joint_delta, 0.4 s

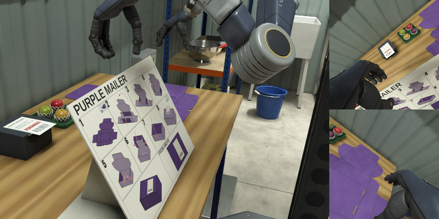R joints -23 17 10 111 -10 -91 9, 478 -123 995, 0 0 -100, 100 0 0, 96, tips 15 -12 123, 21 106 124, 4 106 125, -13 107 122, -28 104 102. L joints 85 60 -51 99 61 -104 -3, 384 468 1103, -21 -1 -98, -98 -6 21, 47, tips 15 -16 124, 21 -78 126, 4 -78 125, -12 -78 122, -28 -81 109. Torso joints 675. Base. Camera 30 1141 1280, 32 -87 -38, -93 -37 6

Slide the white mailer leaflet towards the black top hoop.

L522434461503448544466493t500496500i500504500m500501500r500503500l500503500
